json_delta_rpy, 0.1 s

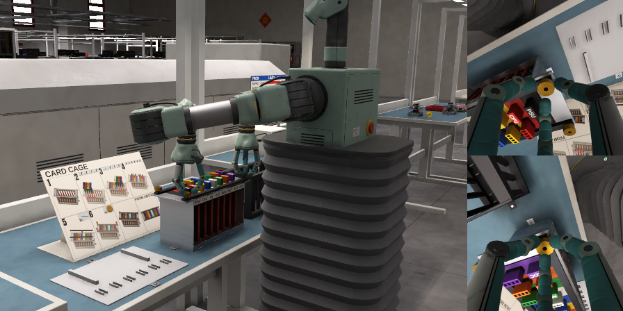R 409 -140 203, 0 0 -100, -60 80 0, 18, tips 0 -16 146, 13 8 146, -17 9 146. L 413 197 209, 0 0 -100, -9 100 0, 29, tips 0 23 147, 20 -12 146, -20 -11 146. Base. Camera -562 1376 627, 55 -81 -20, -83 -56 2

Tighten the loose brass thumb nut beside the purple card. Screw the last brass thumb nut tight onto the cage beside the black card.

{"right": {"position": {"x": 0.5, "y": 0.3, "z": 0.0}, "rotation": {"roll": 0.2, "pitch": -0.1, "yaw": -12.1}, "grip": 0.03}, "left": {"position": {"x": -0.2, "y": -0.1, "z": -1.7}, "rotation": {"roll": 0.0, "pitch": 0.0, "yaw": 9.9}}}
